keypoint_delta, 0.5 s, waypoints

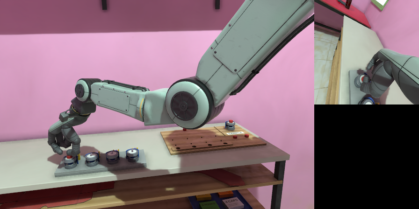R -323 326 663, 0 100 0, -90 0 44, 11, tips 22 36 125, 23 80 131, 8 52 89, -13 48 80. Base. Camera 378, -1 23 97, 100 4 0

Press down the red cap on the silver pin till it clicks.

R499506501508499496494500503t501493509i500500500m500500500r500500499
